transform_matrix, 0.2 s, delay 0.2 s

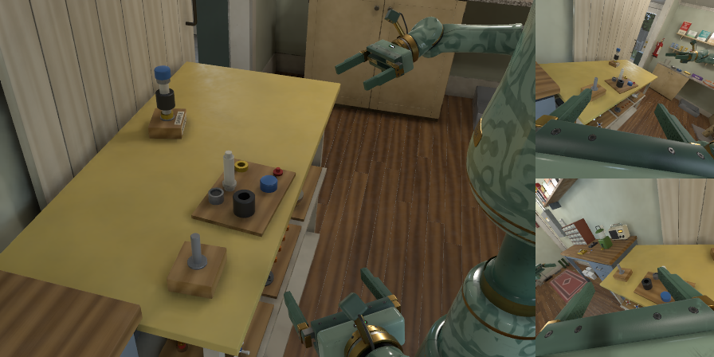R 382 -331 358, 70 66 -28, 65 -75 -13, 110. L 315 252 300, 55 -81 -20, -81 -57 10, 110. Base. Camera 258 783 894, 22 -77 -60, -96 -29 2
right matrix: 0.290 0.651 0.701 0.382 0.090 -0.748 0.658 -0.331 0.953 -0.128 -0.276 0.358; gripper: 0.110
left matrix: 0.193 -0.814 0.548 0.315 -0.109 -0.572 -0.813 0.252 0.975 0.097 -0.199 0.300; gripper: 0.110
base: 0.000 0.000 0.000

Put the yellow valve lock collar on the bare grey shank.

right matrix: 0.291 0.651 0.701 0.383 0.090 -0.748 0.657 -0.331 0.953 -0.128 -0.276 0.358
left matrix: 0.193 -0.815 0.547 0.316 -0.109 -0.572 -0.813 0.252 0.975 0.097 -0.199 0.299
base: 0.035 0.093 -0.023
